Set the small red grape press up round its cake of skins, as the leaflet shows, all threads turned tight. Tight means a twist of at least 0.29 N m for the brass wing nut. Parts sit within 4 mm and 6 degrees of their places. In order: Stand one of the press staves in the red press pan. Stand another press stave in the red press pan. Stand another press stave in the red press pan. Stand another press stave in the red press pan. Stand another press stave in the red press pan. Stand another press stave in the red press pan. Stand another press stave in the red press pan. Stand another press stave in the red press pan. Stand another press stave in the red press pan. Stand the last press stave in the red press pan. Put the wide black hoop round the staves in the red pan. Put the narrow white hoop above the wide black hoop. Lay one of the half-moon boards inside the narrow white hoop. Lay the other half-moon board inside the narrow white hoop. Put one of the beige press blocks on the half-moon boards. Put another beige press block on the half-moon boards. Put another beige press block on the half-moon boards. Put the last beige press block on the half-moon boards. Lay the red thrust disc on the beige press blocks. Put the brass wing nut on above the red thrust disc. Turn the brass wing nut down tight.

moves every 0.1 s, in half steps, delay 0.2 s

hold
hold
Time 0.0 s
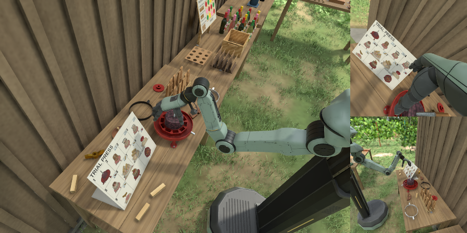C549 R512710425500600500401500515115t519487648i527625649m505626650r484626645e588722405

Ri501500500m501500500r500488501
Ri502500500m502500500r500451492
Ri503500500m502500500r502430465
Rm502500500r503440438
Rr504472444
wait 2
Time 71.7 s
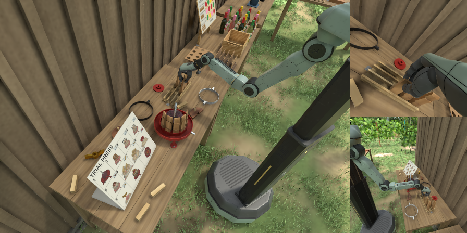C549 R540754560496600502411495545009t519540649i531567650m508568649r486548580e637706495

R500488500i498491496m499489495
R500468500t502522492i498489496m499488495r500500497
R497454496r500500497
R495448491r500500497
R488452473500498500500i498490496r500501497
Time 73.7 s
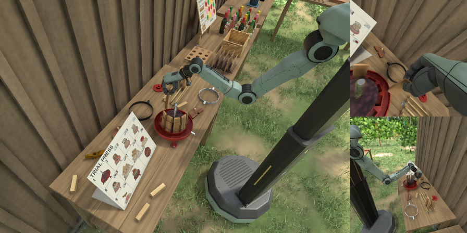C549 R509729493494600502403494522005t520543648i531567650m508566650r486552567e622703474

R484510429500492500500
R496516454500496500500
R503516475498498500500
hold
hold
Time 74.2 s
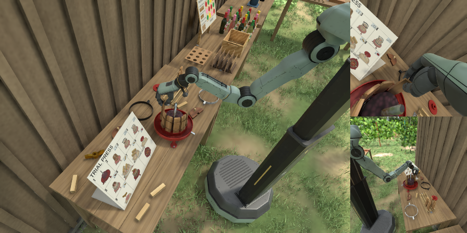C549 R505731475495600502401495516005t520543648i531567650m508566650r486552567e620703469

hold
hold
R500500500500498500500m499488493
R500500498504492497500
R498502498506488497500
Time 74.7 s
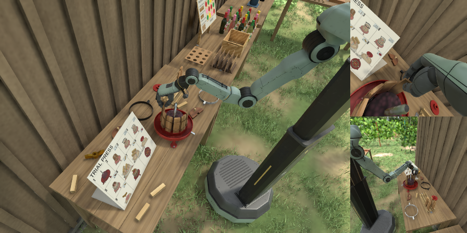C549 R505732474495600501401495515005t520543648i531567650m508566650r486552567e620703469

R498506500
R500510500
R502512500
R502510500
R500510500
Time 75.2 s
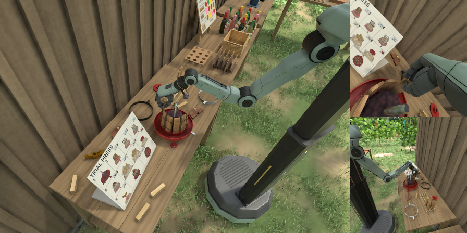C549 R505734474496600503401496509005t520543648i531567650m509565649r486552567e620703469

R500510500
R500512500
R500510500
R500510500
R500510500
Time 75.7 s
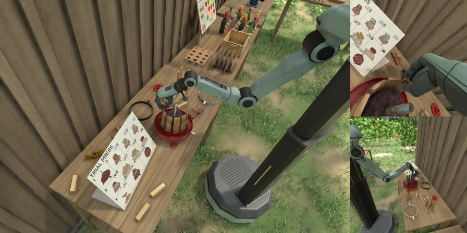C549 R505737474496600503401496509005t520543648i531567650m509566649r486552567e621703469

R502510502
R502510502
R500510500
R500508500
hold
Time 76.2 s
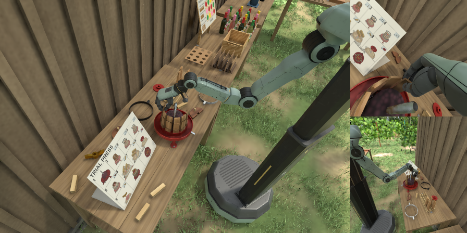C549 R505740474496600503401496509005t520543648i531567650m509566649r486552567e621703469

Ri498491497
hold
Rt502519494i499493498m498489495
Rt501508498i500497499m499495498
Rt500499500i500500499m501500500
Rm501500500
Rt500499500i500501500m500501500
Ri500501500
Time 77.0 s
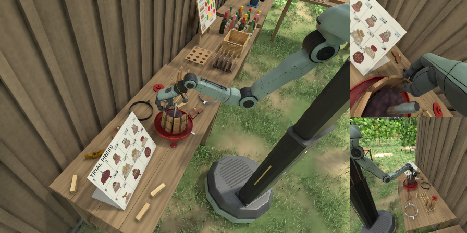C549 R505741474496600503401496509006t521542649i531568650m509566650r486552567e622704469

Rt500499499i500503500m500503499
Rt500494499i500506500m500508499r500499502
Rt499493500i500507501m500510500r500497507
Rt499496501m500507501r500497509
R500498500t499500501i500503500r500498508
R500482500m499500500r500499506
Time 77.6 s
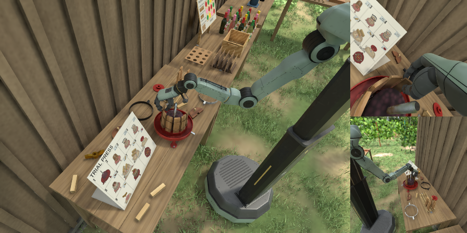C549 R505741474496600503401496509022t520535648i531575650m509576649r486550571e622704469

R500464500
R502460514r500500502
R505466534500502500500
R510476559500506500500
R517488580500508500500
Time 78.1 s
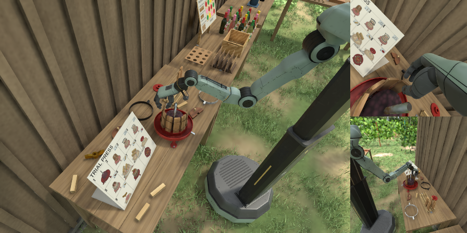C549 R505735475496600503401496509022t519535649i531577650m508577650r486548579e621703469

R525496593498510500500
R528500599500510500500
R528504601500510500500
R528506601500510500500
R528506601500510500500
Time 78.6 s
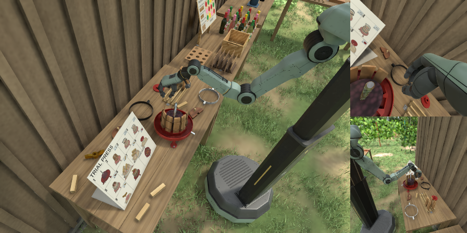C549 R511732500496600503402495518022t519535649i531577650m508577650r486548579e623703479

R528506603500510500500
R528506601500512500500
R528506601500512500500
R528506601500510500500
R528506601500510500500
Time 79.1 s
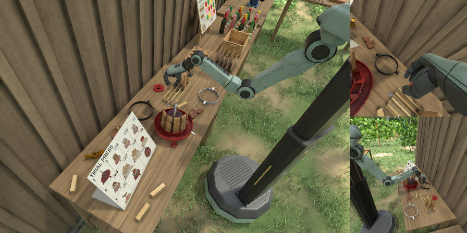C549 R517733526496600502404495527022t519535649i531577650m508577650r486548579e625703487

R528508601500510500500
R528508601502510500500
R528510601502512502500
R528512599500512502500
R527516593500510500500
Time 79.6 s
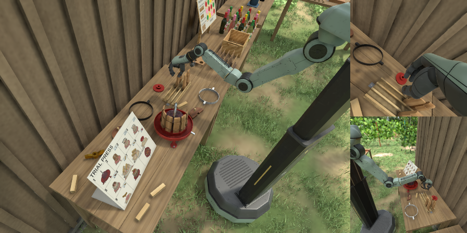C549 R525736555496600502407496536022t519535649i531577650m508577650r486548579e626699499

R524520584502508500500
R518530560502506502500
R511538535500504502500
R504544514
R501542504
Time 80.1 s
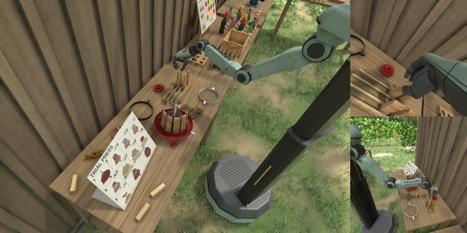C549 R531741579495600502410495544022t519536649i531577650m508577650r486548579e626694510

R500540500
R500536500
R500522500
hold
hold
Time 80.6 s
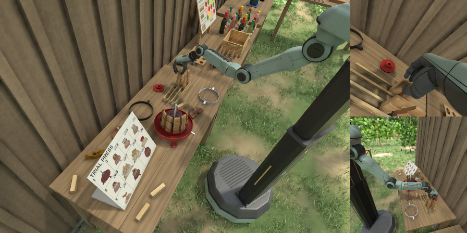C549 R532753580495600502411495545022t519536649i531577650m508577650r486548579e626693511

R500500498
hold
hold
Rt500502499
Rt500506499i500496500m500496500
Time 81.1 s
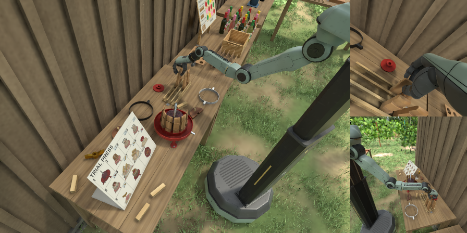C549 R531754580495600502411495545022t519536649i531577650m508577650r486548579e626694511

Rt500506500
Rt500504500i500495500m500495500
Rt500503500i500495500m500495500
Rt500504500i500495500m500495500
Ri500495500m500495500
Rt500499500m501500500
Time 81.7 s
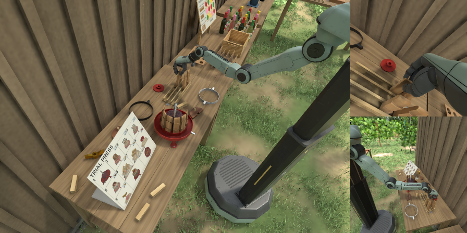C549 R531754580495600502411495545011t519542649i531571650m508571650r486548579e626694511

Rt501507498i499497499m500497499
Rt502516494i498494497m500494496r500500497
Rt503524491i498491496m499490495
R500484500t502522492i498490496r500500496
R500464500i498489496m499490495r500500497
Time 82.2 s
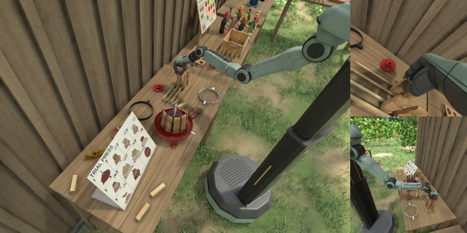C549 R532754580495600502411495545006t520543648i531568650m508569650r486548579e626694511

R499452496r500500497
R499452490500502500500r500500497
R494456471r500501497
R487464449500504498500
R482472428500508498500r500501497
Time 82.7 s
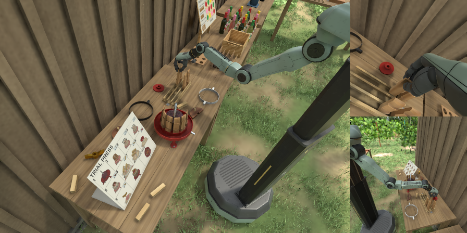C549 R531745579495600502411494545005t520545648i531568650m508568649r486548573e626694510

R478476412500508500500
R477480404500508500500r500501497
R477484402500508500500
R477486402500508500500
R477488402498510498500r500501499
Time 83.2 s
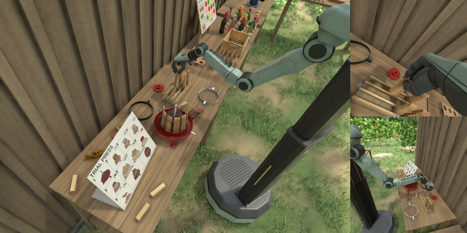C549 R527737559495600503414494551005t520545648i531568650m508568649r486550569e627700498

R477488402498510498500
R477488402500508500500
R477488402500508500500
R477488402498508500500
R477488402498508500500
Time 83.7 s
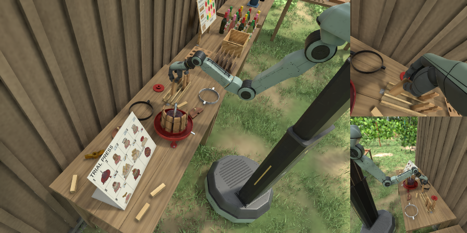C549 R521733531495600504419494559005t520545648i531568650m508568649r486551567e626704484

R477490404500508498500
R477490404500508498500
R477492402500508500500
R477496408500508500500
R481500418498508500500
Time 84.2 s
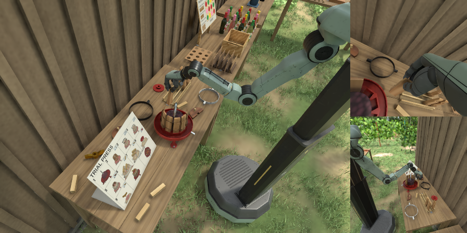C549 R515730504496600504424495565005t520545648i531568650m508568649r486551567e623704473

R486508439
R491516463500502500500
R496514482
R499504494498500500500
hold
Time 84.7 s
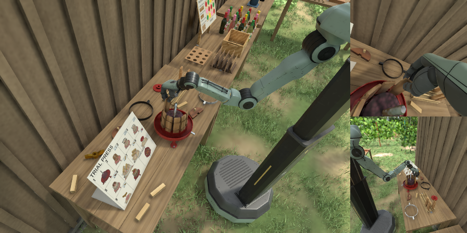C549 R510732484496600504429494570005t520545648i531568650m508568649r486551567e619702465

hold
hold
hold
R502504500500498500500
R502506500498496502500
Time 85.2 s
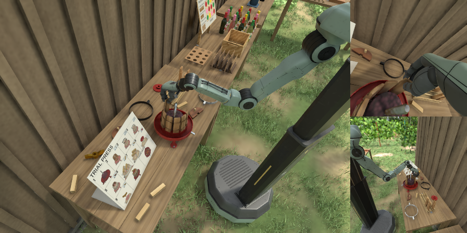C549 R510732483496600503429495570005t520545648i531568650m508568649r486551567e619702465

R502508500
R500510500
R500510500
R500510500
R500512500
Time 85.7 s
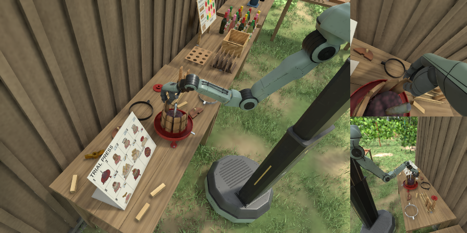C549 R510734483495600502427495569005t520545648i531568650m508568649r486551567e621703465

R502512500
R502510500
R500510500
R500510500
R500510500
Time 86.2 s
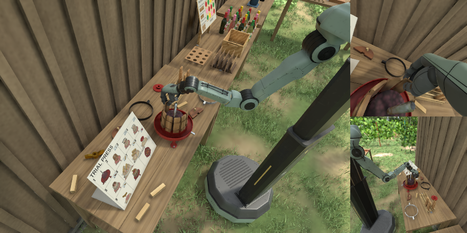C549 R510738483495600502427495569005t520545648i531568650m508568649r486551567e622704465

R500510500
R502510500
R502508500
hold
R500500500
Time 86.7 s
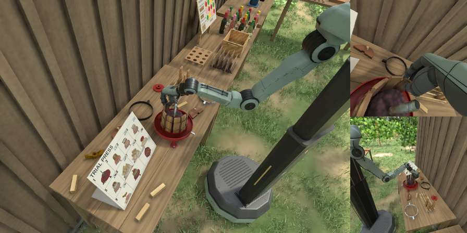C549 R510741483495600502427495569005t520545648i531568650m508568649r486551567e622704465

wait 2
Rt501511497i499495498m499495498
Rt501500500i500499500m500499500
Rt500499500i500501500m500501500
hold
Rt500500499i500501500m500501500
Rt500499500i500501500m500501500
Rt500495500i500505500m500505500r500500501
Rt500493500i500507500m500507500r500498506
Rt500495500r500499506
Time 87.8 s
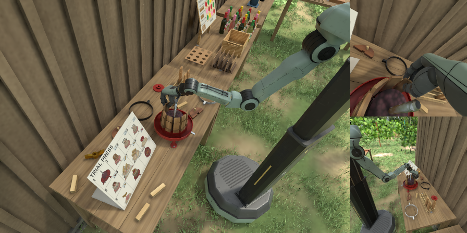C549 R510741483495600502427495569009t520542648i531570650m508570650r486551567e622704465

Ri500503500r500499506
Rr500499506
Rr500499506
R500488500r500499504
R500470500
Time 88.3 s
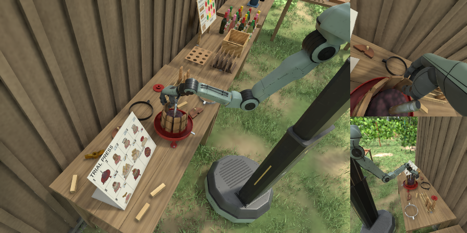C549 R510741483495600502427495569022t520536648i531577650m508577650r486549575e622704465

R503458508
R509456523500498500500r500500501
R518464546498496500500
R528478571496494503500
R534492588496492503500
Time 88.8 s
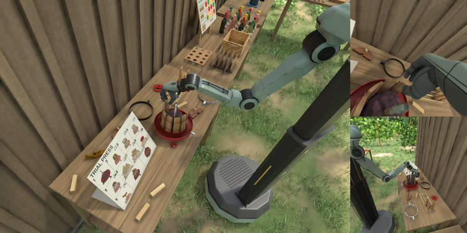C549 R511733485494600503427494568022t520536648i531577650m508577650r486548579e621704466

R537498596496490503500
R540504600496490503500
R538506600496492503500
R538510598496492503500
R538510598497492505500
